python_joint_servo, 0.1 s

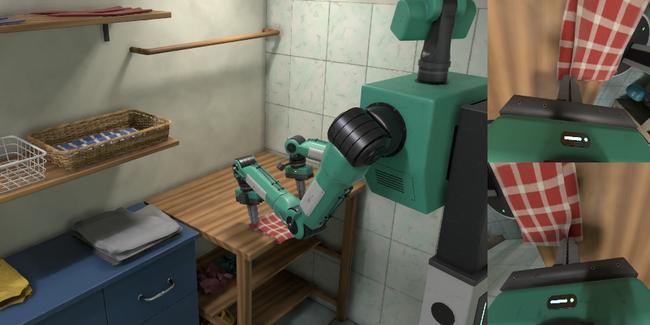R joints 39 7 -28 61 25 -105 -77, 648 -167 36, -20 -3 -98, 97 14 -20, 2. L joints 30 -9 -6 69 -1 -111 -72, 608 119 34, -21 -3 -98, -97 -15 21, 2. Torso joints 750. Base. Camera -572 1099 894, 73 -57 -38, -62 -78 0
right.servo_j([0.686, 0.115, -0.495, 1.065, 0.436, -1.840, -1.343])
right.gripper.move(0.002)
left.servo_j([0.521, -0.159, -0.102, 1.204, -0.018, -1.939, -1.250])
left.gripper.move(0.002)
torso.move(0.750)
base.move(0.000, 0.000, 0.000)

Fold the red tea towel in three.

right.servo_j([0.683, 0.118, -0.494, 1.069, 0.436, -1.842, -1.343])
right.gripper.move(0.000)
left.servo_j([0.519, -0.160, -0.102, 1.210, -0.019, -1.943, -1.249])
left.gripper.move(0.000)
